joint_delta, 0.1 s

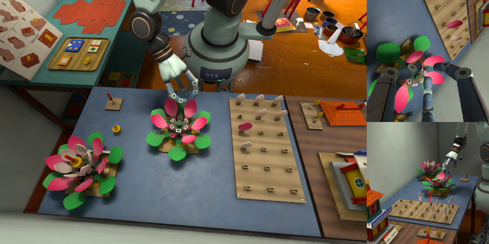R joints 45 17 135 58 49 -119, 301 -120 175, 31 48 -82, 83 28 48, 25, tips 0 -21 146, 18 10 147, -18 10 147. Torso joints 280. Base. Camera 687 -100 652, -50 -5 -86, -7 100 -1

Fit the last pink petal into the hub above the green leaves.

R395488503491460674501t500500500i500500500m500500500 B500500500
